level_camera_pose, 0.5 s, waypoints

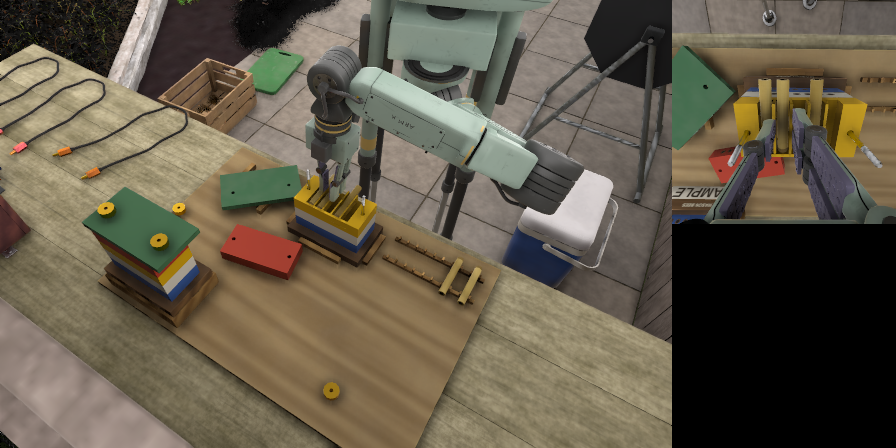R -9 686 619, -3 100 -5, 85 0 -53, 19. Base. Camera 824, 0 80 61, 100 0 0
R498671405497600495585500447019 B500500500

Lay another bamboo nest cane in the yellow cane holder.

R518668402510599504585493448023
